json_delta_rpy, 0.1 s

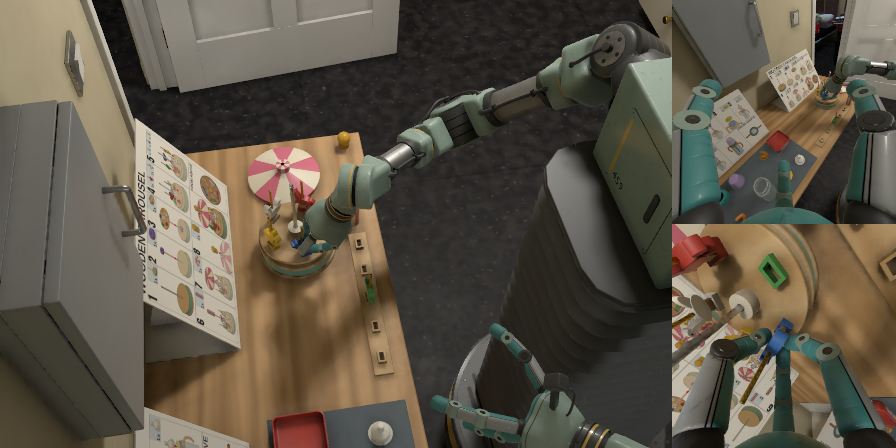R 588 -231 105, 40 -12 -91, -16 97 -19, 12, tips 0 -25 150, 8 4 146, -8 3 146. L 424 251 451, 67 -70 -25, -61 -71 34, 142, tips 0 82 147, 71 -41 147, -71 -41 147. Base. Camera 649 609 1406, -8 -56 -82, -99 17 -2

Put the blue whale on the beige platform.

{"right": {"grip": 0.14, "thumb": {"thumb_x": 0.0, "thumb_y": -1.8, "thumb_z": -0.5}, "index": {"index_x": 1.0, "index_y": 0.5, "index_z": -0.2}}}
